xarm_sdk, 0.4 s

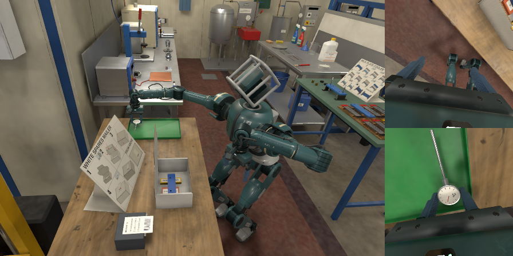R 469 -613 836, 0 -1 -100, 86 -51 0, 51. L 369 241 994, 0 0 -100, 0 -100 0, 110. Base. Camera 1006 744 1721, -51 -67 -55, -81 58 5
right.set_servo_cartesian([469.0, -613.0, 836.4, 179.8, 0.3, 59.0])
right.set_gripper_position(395)
left.set_servo_cartesian([368.7, 241.1, 993.8, -180.0, 0.0, 0.0])
left.set_gripper_position(850)
base.move(0.0, 0.0, 0.0)

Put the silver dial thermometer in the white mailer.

right.set_servo_cartesian([470.1, -612.8, 886.4, 179.7, 0.3, 59.1])
right.set_gripper_position(374)
left.set_servo_cartesian([368.7, 241.2, 993.8, -180.0, 0.0, 0.0])
base.move(-0.1, 0.1, 0.0)
